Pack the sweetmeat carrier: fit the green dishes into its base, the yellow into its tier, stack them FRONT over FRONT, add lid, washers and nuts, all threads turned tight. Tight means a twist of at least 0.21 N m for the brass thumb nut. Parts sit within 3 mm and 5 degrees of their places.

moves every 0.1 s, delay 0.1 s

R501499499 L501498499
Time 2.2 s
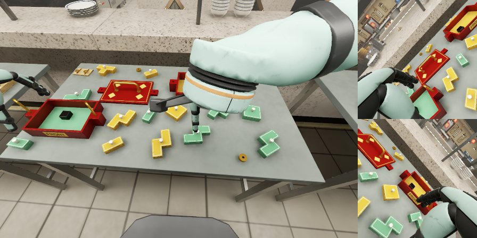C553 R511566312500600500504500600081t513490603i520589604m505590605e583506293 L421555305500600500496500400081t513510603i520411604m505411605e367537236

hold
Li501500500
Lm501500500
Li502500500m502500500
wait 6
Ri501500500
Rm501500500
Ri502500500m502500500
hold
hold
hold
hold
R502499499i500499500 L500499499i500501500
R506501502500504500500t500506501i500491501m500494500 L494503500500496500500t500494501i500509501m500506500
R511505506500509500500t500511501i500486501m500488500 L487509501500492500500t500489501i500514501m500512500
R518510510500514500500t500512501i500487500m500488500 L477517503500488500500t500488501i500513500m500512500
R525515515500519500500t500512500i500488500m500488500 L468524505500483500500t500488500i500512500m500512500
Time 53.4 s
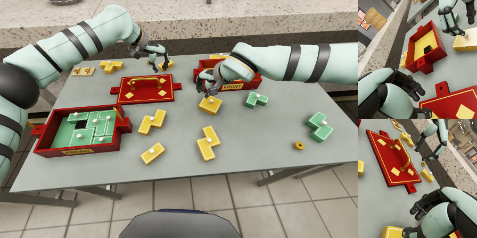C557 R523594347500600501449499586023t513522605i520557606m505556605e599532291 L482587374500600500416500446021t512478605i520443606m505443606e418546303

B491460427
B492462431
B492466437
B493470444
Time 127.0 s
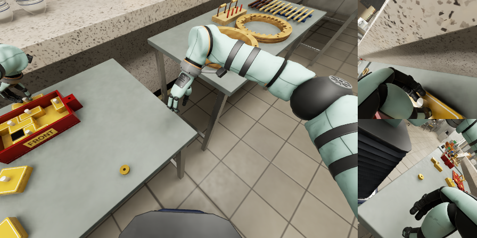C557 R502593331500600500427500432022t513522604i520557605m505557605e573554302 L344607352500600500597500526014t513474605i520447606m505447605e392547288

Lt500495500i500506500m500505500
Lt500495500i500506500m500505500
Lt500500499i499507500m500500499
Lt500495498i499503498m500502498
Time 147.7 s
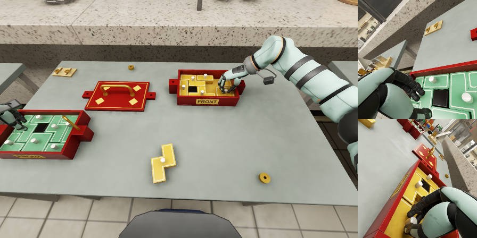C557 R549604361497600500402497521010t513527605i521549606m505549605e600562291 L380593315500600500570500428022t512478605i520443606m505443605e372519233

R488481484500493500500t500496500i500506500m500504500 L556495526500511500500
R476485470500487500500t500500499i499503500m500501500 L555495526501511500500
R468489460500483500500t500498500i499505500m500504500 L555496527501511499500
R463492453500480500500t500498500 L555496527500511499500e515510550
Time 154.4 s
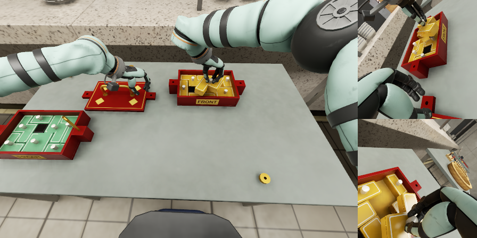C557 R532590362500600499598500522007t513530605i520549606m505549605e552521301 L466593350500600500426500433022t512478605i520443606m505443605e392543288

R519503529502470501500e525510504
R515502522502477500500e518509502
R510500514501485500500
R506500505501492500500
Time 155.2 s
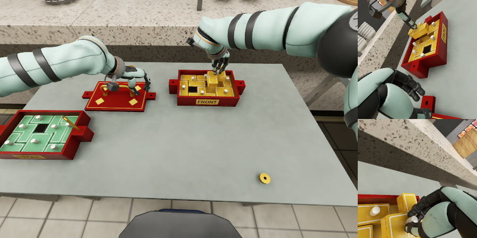C557 R539592375500600500578500562007t513530605i520549606m505549605e564524302 L466594350500600500426500433022t512478605i520443606m505443605e392543288

hold
R500499497499501500500
R500500497
R501501498500500499500
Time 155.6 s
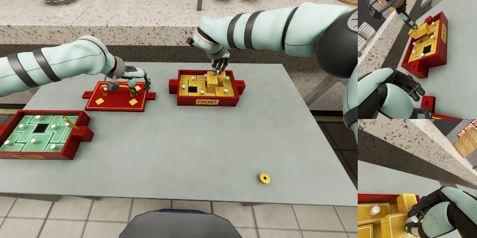C557 R539592375500600500579500561007t513530605i520549606m505549605e564524302 L466594350500600500426500433022t512478605i520443606m505443605e392543288

R501503499
R501505499
R501507499
R501509500
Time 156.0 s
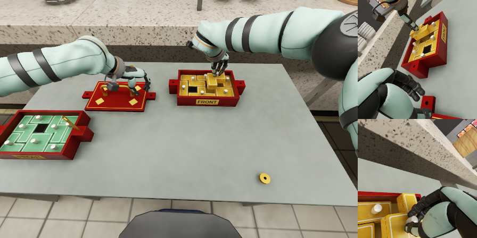C557 R539594375501600500579500561007t513530605i520549606m505549605e563526302 L466594350500600500426500433022t512478605i520443606m505443605e392543288

R501510500t500507497i499495498
R501511499
R501512498
R500512498
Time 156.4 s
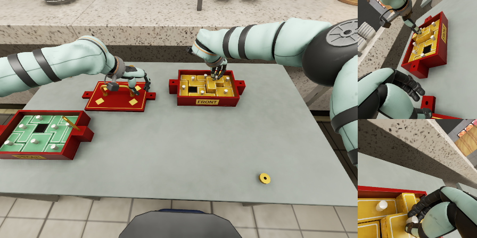C557 R539601375501600500579500561007t512529604i520549605m505549605e562530303 L466594350500600500426500433022t512478605i520443606m505443605e392543288

R500510498
R501507499
R501502499
hold
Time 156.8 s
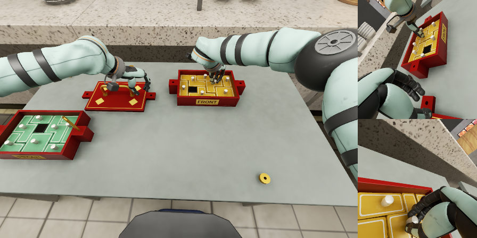C557 R539605375501600500579500561007t512529604i520548605m505549605e562533303 L466594350500600500426500433022t512478605i520443606m505443605e392543288

R501498498
hold
Rt501506499i499497500
Rt500502500i500499500m500499500
Rt500499500i500501500m500501500
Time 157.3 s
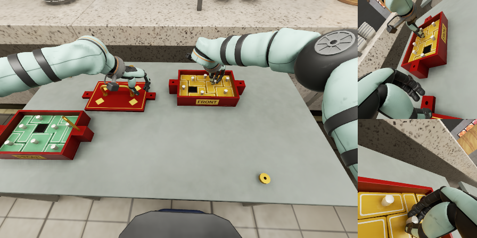C557 R539605375501600500579499561007t512529604i520549606m505549605e562533303 L466594350500600500426500433022t512478605i520443606m505443605e392543288

Rm500502500
Rt500498500i500502500m500502500
Rt500498500i500503500m500503500
Rt500497500i500504500m500503500
Rm500503500
hold
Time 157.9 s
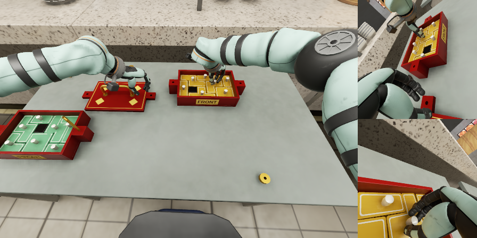C557 R539605375501600500579500561015t512526605i520553606m505553606e562533303 L466594350500600500426500433022t512478605i520443606m505443605e392543288

hold
L502498500500499500500t501502500i500498500m500498500
L506497503500495500500t501508500i500493500m500492500
R501497499 L512496508500491500500t500513500i500488500m500487500
R501491499 L520495514501484500500t500511500
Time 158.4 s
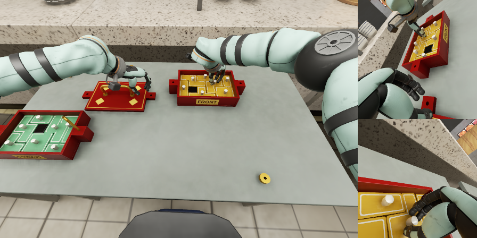C557 R539605375501600500579499561017t512525605i520554606m505555606e562533303 L467593351500600500428500430027t513480605i520441606m505441605e393543289

R503485498500499501500 L528494520501477500500
R510482497500492501500 L536495526500471501500
R518482495500484500500t501498500i500502500m500501500 L541498530500467501500
R527486494500477500500t501493500i500507500m500507500 L539504527501469500500
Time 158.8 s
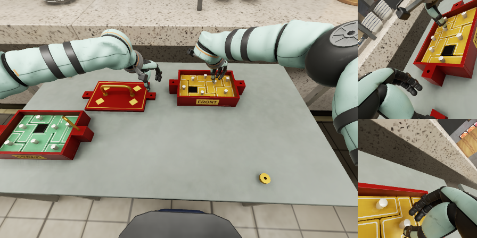C557 R541600375500600500576500565017t512524605i520554606m505555606e566529303 L478592360500600499455499411047t513491605i520431606m505430605e406542298

R533492492500471501500t500487500i500513500m500512500 L532510522502475500500
R534495491500468501500t500487500i500513500m500513500 L522510515502482500500
R533498491500469500500 L514508509501488500500
R529500493500473500500 L506504504501494500500
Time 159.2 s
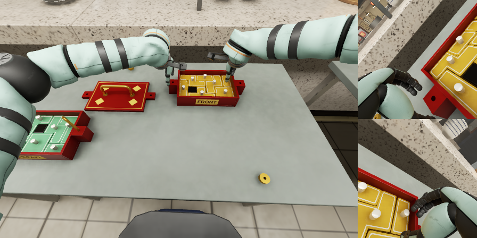C557 R554596372500600500542500591039t512514605i520566606m505565606e587523296 L492596371500600500491500400048t513491605i520431606m505430605e426543306

R525501494500477501500
R518502495500483500500
R511501497500489500500 L499499499500500500500
R505500498500494500500 L499499499
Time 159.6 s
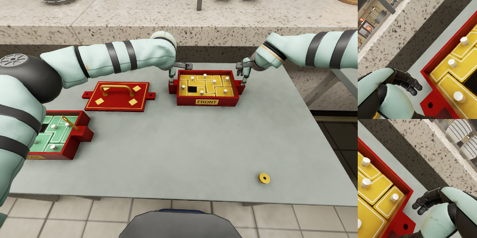C557 R565597370500600500506500600047t513510605i520569606m505569606e603525288 L493597372500600500497500400048t513491605i520431606m505430605e430544307

hold
hold
hold
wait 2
R498498498 L498498498
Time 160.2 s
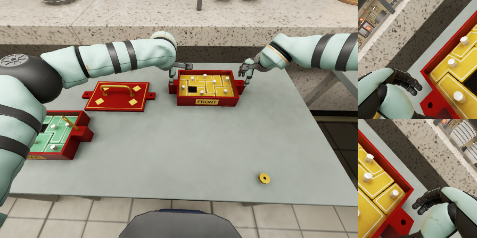C557 R566598370500600500503500600047t513510605i520569606m505570606e603525288 L493598372500600500497500400048t513491605i520431606m505430605e430544307

R497498498
hold
L499499499
hold
R500499499 L499499499
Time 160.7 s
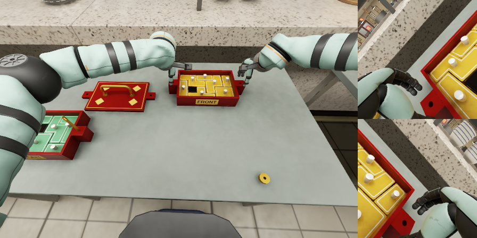C557 R566598370500600500503500600047t513510605i520569606m505570606e603525288 L493598372500600500497500400048t513491605i520431606m505430605e430544307

R500505499 L499505499
R499511499 L499511499
R499513499 L500513499
R500512499 L500513499
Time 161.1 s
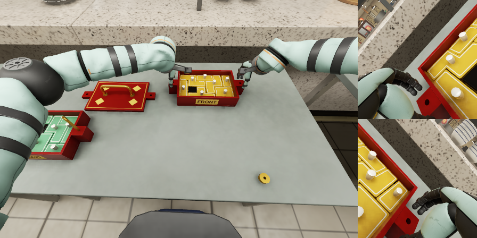C557 R566601370500600500503500600047t513510605i520569606m505570606e603526288 L493601372500600500497500400048t513491605i520431606m505430605e430546307

R500511499 L499511498
R499509499 L499509498
R499504498 L499504499
hold
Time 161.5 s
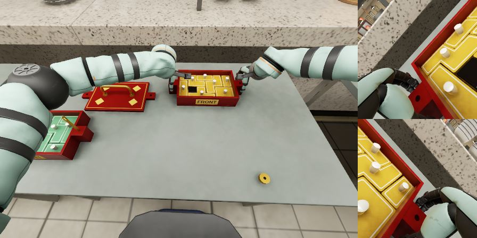C557 R566607370500600500503500600047t513510605i520569606m505570606e602530290 L493607372500600500497500400048t513491605i520431606m505430605e430549307

hold
Rt500504500i500498500m500497500 Lt500497500i500503500m500503500
Rt500506500i500496500m500494500 Lt500494500i500505500m500505500
Ri500495500 Lm500505500
Rt500505500i500494500m500494500 Lt500495500i500505500m500505500
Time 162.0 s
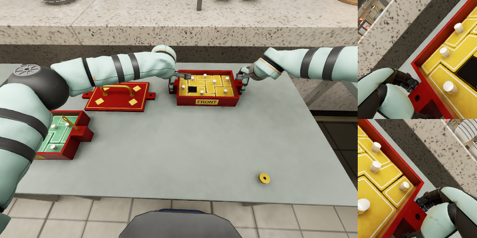C557 R566607370500600500503500600040t513513605i520567606m505566606e602530290 L493607372500600500497500400041t513488605i520434606m505433606e430549307

Rt500504500i500494500m500494500 Lt500496500i500505500m500505500
Rt500504500i500493500m500494500 Lt500496500i500506500m500505500
Rt500500499i499498499m500498499 Lt500501500i500506500m500505500
Rt501511498i499494499m500494498 Lt500496499i500503499m500503499
Rt502521494i498490497m500490496 Lt501484497i499507498m500506498
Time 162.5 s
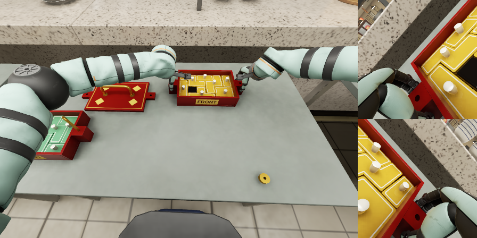C557 R566607370500600500503500600034t513515604i520561606m505561606e602530289 L493607372500600500497500400033t513486605i520440606m505439606e430549307

Rt502528491i498486496m500487495 Lt502474493i499511497m500510496
Rt502527492 Lt502472491i499513496m500512495
Ri499486497m500486495 Lt503472491i499514496m499513495
hold
Rm499486495
hold
R499497498 L499497498
R497490497499501500500 L498490498
R493481494 L494482496500501500500
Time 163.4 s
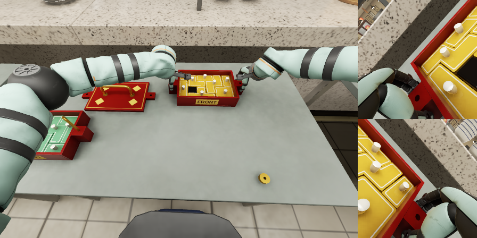C557 R566607370500600500503500600030t513517604i520560606m505560605e602530289 L493607372500600500497500400030t513483604i520440605m505440605e430549307

R483475485501502500500 L483475491500502500500e482485497
R472474476501503500500 L473474485500503500500e472483494
R467475473500504500500 L468473483500504500500
R466474473500505500500 L467474483500504500500
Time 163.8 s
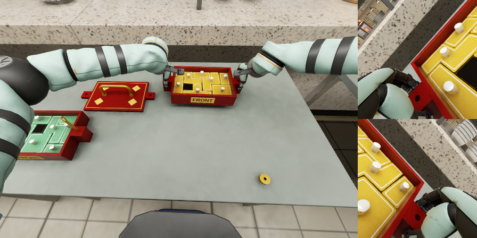C557 R559599364500600500506500600030t512517604i520560606m505560605e602523287 L486599368500600500494500400030t513483604i520440605m505440605e421543304

R466474473500505500500 L468476484500504500500
R466476473499504500500 L468477484500505500500
R466477473499504500500 L468476484500505500500
R466477472500504500500 L469476484500504500500
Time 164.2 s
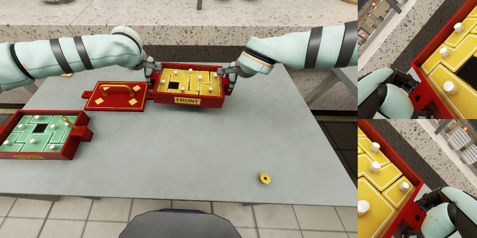C557 R545589353500600500513500599030t512517604i520560606m505560605e598515287 L472589362500600501487501401030t513483604i520440605m505440605e406537298

R466477472500504500500 L469476484500504500500
R467476473499504500500 L469476483499504500500
R467476473499504500500 L469476483499504500500
R466477473500505500500 L470477484500505500500
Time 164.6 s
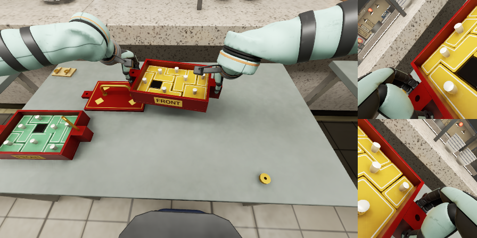C557 R530580341500600500519500598030t512517604i520560606m505560605e589507289 L459580355500600500481500402030t513483604i520440605m505440605e393532288

R467477473500505500500 L470477484500505500500
R468477475500504500500 L471477484500504500500
R475482479500503500500 L478480487500503500500
R483486484499502500500 L485485491
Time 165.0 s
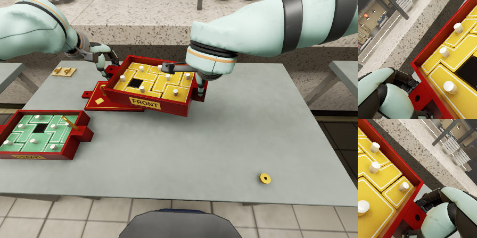C557 R516571330500600500526500596030t512517604i520560606m505560605e578500289 L445572349500600501474501403030t513483604i520440605m505440605e383528276

R492491492t503527491m500487495 L493490495500501501500
hold
hold
L502496499500500500500
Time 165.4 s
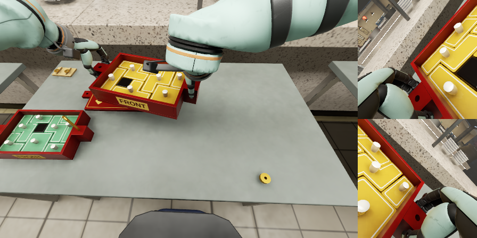C557 R511569327500600499528501596030t512517604i520560606m505560605e573498289 L441569347500600500472500404030t513483604i520440605m505440605e381526272

L501496498
hold
B500503502
B499512507
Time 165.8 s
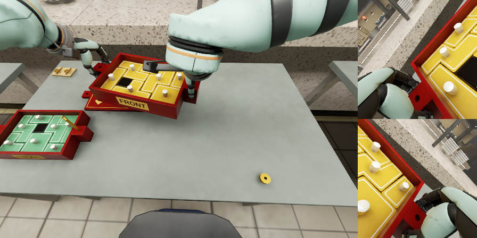C557 R511569327500600499528501596030t512517604i520560606m505560605e573498289 L441569347500600500472500404030t513483604i520440605m505440605e381526272

B497525515
B496537523
B495547529
B494554533
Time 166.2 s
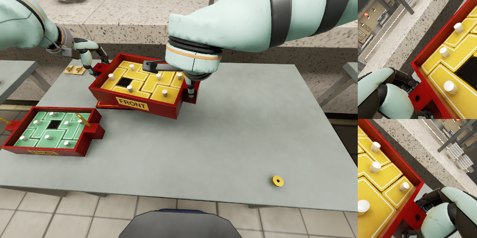C557 R510569326499600499528501596030t512517604i520560606m505560605e570498288 L440569347499600500472500404030t513483604i520440605m505440605e378526271

B493559536
B493560538
Li498515496m500513496 B493559537
B493555535
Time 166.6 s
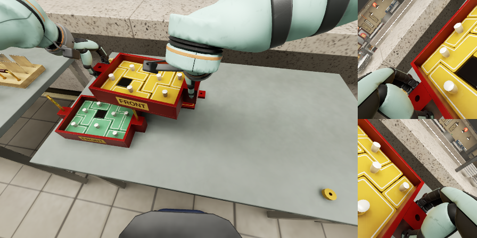C557 R511569326500600499528501596030t513517604i520560606m505560605e573497288 L441569347500600500472500404030t513483604i520440605m505440605e381526271

B494549531
B495540525
R504497498 B497528517
B499516509
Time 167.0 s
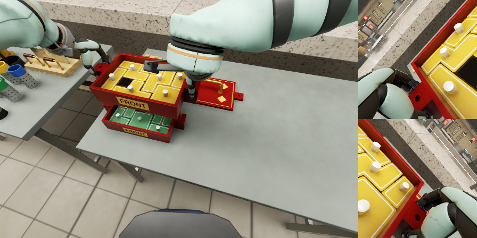C557 R512569327501600499528500596030t513517604i520560606m505560605e575498288 L442569347500600500472500404030t513483604i520440605m505440605e383526272

hold
hold
hold
R498495498501500500500
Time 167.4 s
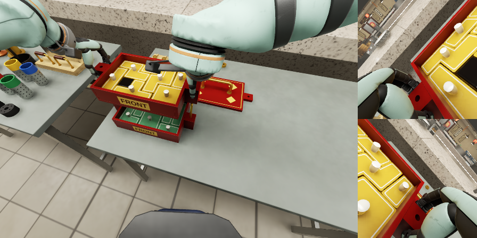C557 R512569327500600499528501596030t513517604i520560606m505560605e574498288 L442569347500600500472500404030t513483604i520440605m505440605e382526272

hold
R498496498
R501497498
hold
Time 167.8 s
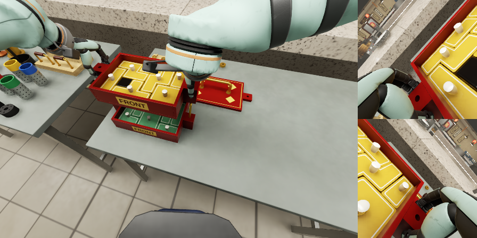C557 R511569327500600500528500596030t513517604i520560606m505560605e573498289 L441569347500600500472500404030t513483604i520440605m505440605e382526272

hold
hold
R500500497 L500500496
R500504497 L500504495
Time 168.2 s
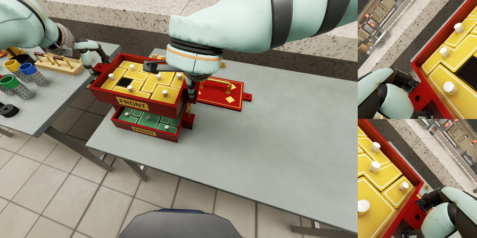C557 R511569326500600500528500596030t513517604i520560606m505560605e573498288 L441569347500600500472500404030t513483604i520440605m505440605e381526272

R501503497
L501498498
hold
hold
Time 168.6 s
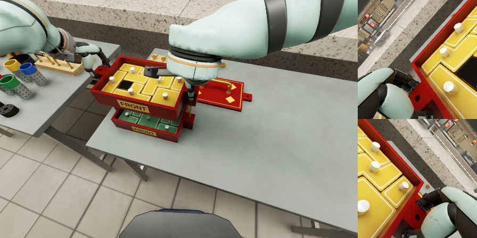C557 R511571326500600500528500596030t513517604i520560606m505560605e573499289 L441571346500600500472500404030t513483604i520440605m505440605e381527271

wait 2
L502496498
R502497498
Rt504527491m499487496
R502496498
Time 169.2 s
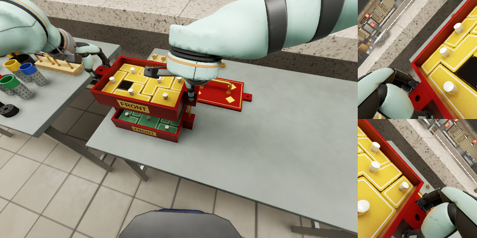C557 R511571326500600500528500596030t513517604i520560606m505560605e573499289 L441571346500600500472500404030t513483605i520440605m505440605e381527271

hold
hold
R501497499
R500499499 L500498498
R500501498 L500500498
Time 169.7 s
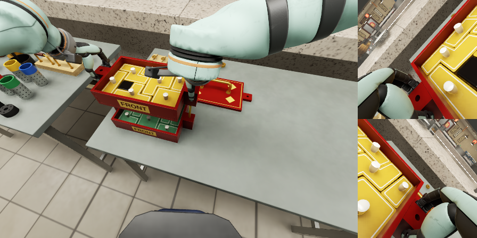C557 R511571326500600500528500596030t513517604i520560606m505560606e573499289 L441571346500600500472500404030t513483604i520440605m505440605e381527271

R501501498 L501501498
R501501498 L501500499
R501501498 L501500498
R501500498 L501500498
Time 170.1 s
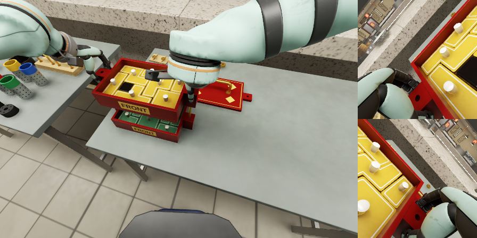C557 R511573326500600500528500596030t513517604i520560606m505560606e573500290 L441573346500600500472500404030t513483604i520440605m505440606e381528271

R501500498 L501500498
R501500498 L501500498
hold
hold
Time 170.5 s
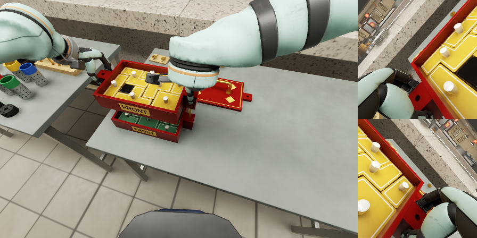C557 R511575326500600500528500596030t513517604i520560606m505560606e572500291 L441575346500600500472500404030t513483604i520440605m505440606e380528271

hold
R501497499 L501496498
R501500499501500500500 L501499499501500500500
R501502498 L502501499
R501502498 L502501498
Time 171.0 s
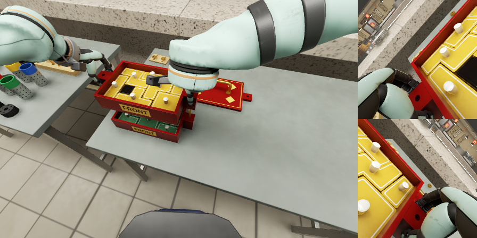C557 R511576326500600501528499596030t513517604i520560606m505560606e572501291 L441576346500600501472501404030t513483604i520440605m505440606e380529271

R502501498 L501501498
R501501498 L501501498
R501502499 L501502498
R501502499 L501502498
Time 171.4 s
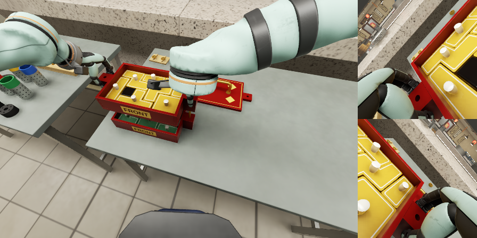C557 R511578326500600501528499596030t513517604i520560606m505560606e572502292 L441578346500600501472501404030t513483604i520440605m505440606e380530272

R501502498 L501501498
R501502498 L501501498
R501501498 L501501498
R501501498 L501501498
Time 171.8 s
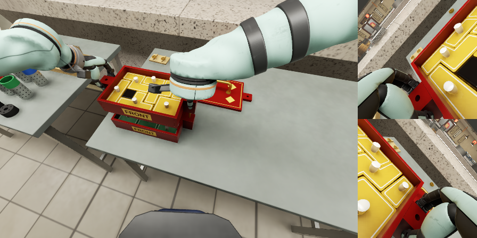C557 R511581326500600501528499596030t513517604i520560606m505560606e571503292 L441581346500600501472501404030t513483604i520440605m505440606e380530272

R501502498 L501501498
R501502499 L501502498
R501502499 L501502499
R501502498 L502501499
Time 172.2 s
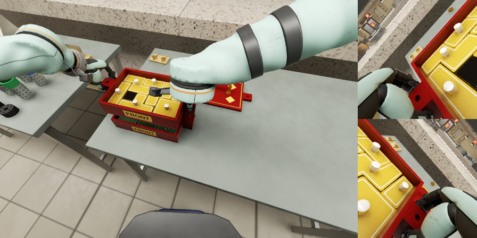C557 R511583326500600501528499596030t513517604i520560606m505560606e571504293 L441583346500600501472501404030t513483604i520440605m505440606e380531272

R502501498 L502501498
R501501498 L501501498
R501502498t502527491 L501501498
R501502499 L501501498
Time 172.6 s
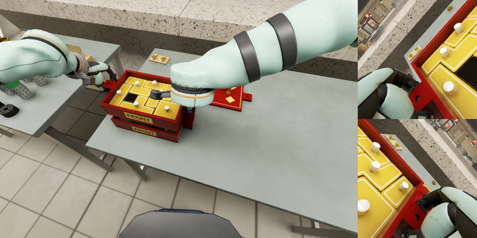C557 R511585326500600501528499596030t513517604i520560606m505560606e570506294 L441586347500600501472501404030t513483604i520440605m505440606e380532272

R501502499 L501501498
R501502498 L501501498
R501502498 L501501499
R501501498 L501501499
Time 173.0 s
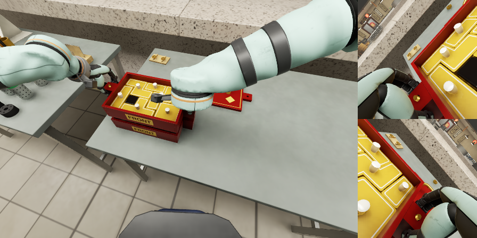C557 R511588326500600501528499596030t513518604i520560606m505560606e570507295 L441588346500600501472501404030t513483604i520440605m505440606e380533273

R501501499 L501501498
R501502499 L501501498
R501502498 L501502498
R501502498 L501502499
